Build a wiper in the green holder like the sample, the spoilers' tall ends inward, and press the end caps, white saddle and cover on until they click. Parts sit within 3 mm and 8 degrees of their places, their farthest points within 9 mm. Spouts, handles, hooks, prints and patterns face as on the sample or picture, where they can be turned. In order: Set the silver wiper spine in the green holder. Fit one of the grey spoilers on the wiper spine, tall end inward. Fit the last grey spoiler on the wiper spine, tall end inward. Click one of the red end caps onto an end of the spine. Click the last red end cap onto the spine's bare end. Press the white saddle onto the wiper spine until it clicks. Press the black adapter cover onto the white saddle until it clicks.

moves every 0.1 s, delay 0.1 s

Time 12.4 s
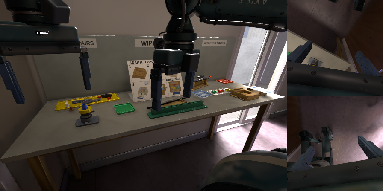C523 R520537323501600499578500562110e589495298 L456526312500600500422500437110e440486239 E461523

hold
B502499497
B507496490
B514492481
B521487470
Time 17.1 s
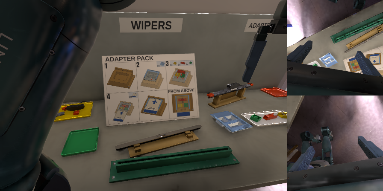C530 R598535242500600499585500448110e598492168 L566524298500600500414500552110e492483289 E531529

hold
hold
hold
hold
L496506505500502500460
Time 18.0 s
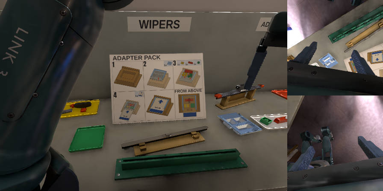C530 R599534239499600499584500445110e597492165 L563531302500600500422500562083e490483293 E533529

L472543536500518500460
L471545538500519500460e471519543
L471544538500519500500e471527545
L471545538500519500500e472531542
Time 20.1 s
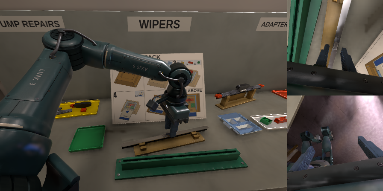C530 R599534239499600499584500446110e597492165 L524587334499600500474500596030e452514333 E533529

L499510500
hold
hold
L500500500500500500477
hold
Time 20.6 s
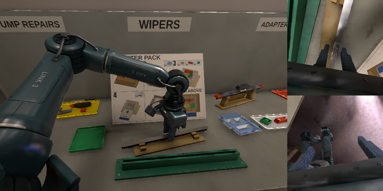C530 R599535239500600499584500445110e597492165 L524591333499600499474500597030e451516334 E533529

hold
hold
hold
hold
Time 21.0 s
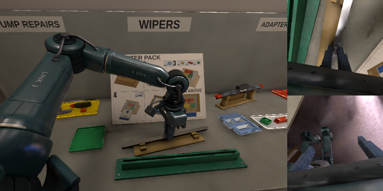C530 R599535239499600499584500445110e597492165 L524591333499600499474500597014e451516334 E533529

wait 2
L500490500
L502480499
L513472497501502500500
L525469495501506500500
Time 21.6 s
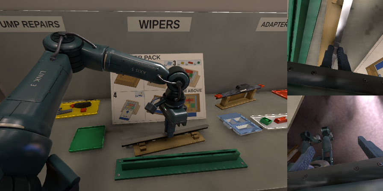C530 R599535239500600499584500445110e597492165 L524587333499600499474500596014e451515333 E533529

L537468492500509500500e534485492
L543470491500510500500
L538477491500508500500
L527485494500506500500
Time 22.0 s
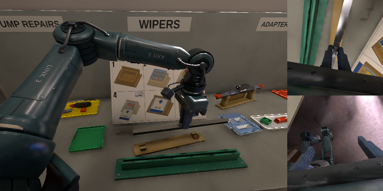C530 R599534239500600499584500445110e597492165 L538574330499600500484500599014e463510330 E533529

L513493497
hold
L500500500
hold
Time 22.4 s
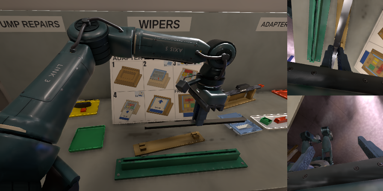C530 R599534239500600499584500445110e597492165 L545570329499600500490500599014e470509329 E533529

L499501499
L494504493
L489507486
L482512478
L477515472500501500500e482497501
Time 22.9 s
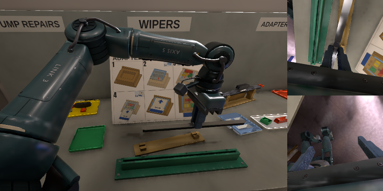C530 R599534239499600499584500445110e597492165 L543572326499600500490500599014e468509329 E533529

L476516470e483496500
L479514473e486498501
L483513478e490500501
L486512483e493501501
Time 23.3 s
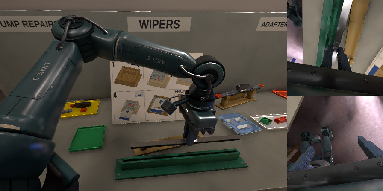C530 R599534239499600499584500446110e597492165 L533578314499600501491499600014e461508330 E533529

L492510490e497502501
L497509496e500502502
L500510499e502503502
L500509500e502503502
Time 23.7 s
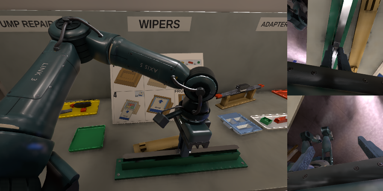C530 R599534239500600499584500446110e597492165 L529582310499600500490499600014e460508330 E533529

L500506501500501500500
L500502500
hold
hold
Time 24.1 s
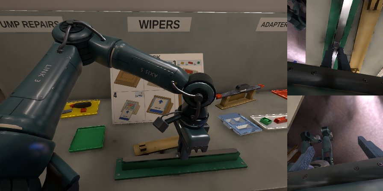C530 R599535239500600499584500445110e597492165 L530585309499600500491500600014e461510331 E533529

L500500501500500500516
hold
hold
hold
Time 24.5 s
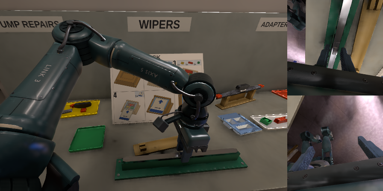C530 R599535239499600499584500445110e597492165 L530585310499600500491500600030e461510331 E533529

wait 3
L499492501
L497484502500498500506
L487482506500490500500
L475485510500482500500
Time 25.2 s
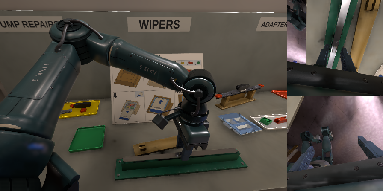C530 R599535239499600499584500445110e597492165 L529582310499600500490500600030e459509330 E533529

L461490517500472500500e454496495
L451495522500464500500e444500492
L445498525500460500500e438507490
L443500526500459500500e437515488
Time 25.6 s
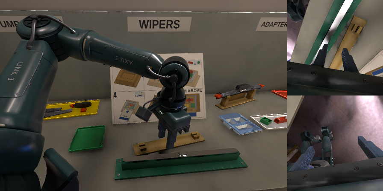C530 R599534239499600499584500445110e597492165 L514577317499600500454500589036e441507328 E533529

L443501526500458500500e438528487
L442501526500458501500e441537485
L442500526500458501500e445545482
L442500526500458501500
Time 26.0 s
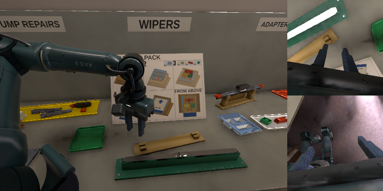C530 R599535239499600499584500445110e597492165 L491577327500600499412500548036e415518323 E533529

L442501527501457501500
L441501527501457501500
L441500527500458501500
L441500527500458501500
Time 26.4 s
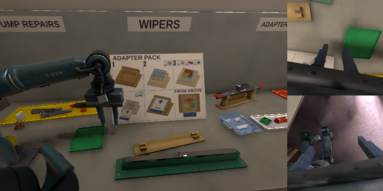C530 R599534239499600499584500445110e597492165 L467577338501600500401501489036e397537312 E533529

L442500527500457502500
L441500527500457502500
L441500527500458501500
L440500528501458501500
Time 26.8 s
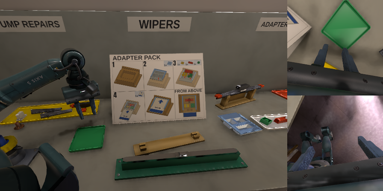C530 R599534239499600499584500445110e597492165 L443577349500600499425500434036e389550303 E533529

L440500528501457502500
L440500527500457502500
L441500527500458501500
L442501527501459501500
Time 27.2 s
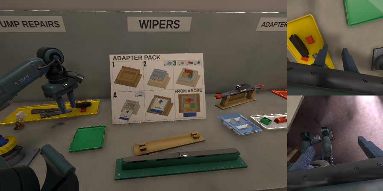C530 R599534239499600499584500445110e597492165 L419578360500600500476500403036e387554298 E533529

L448503525501462501500
L455506521500468502500
L468509515500478502500
L481511509501487501500
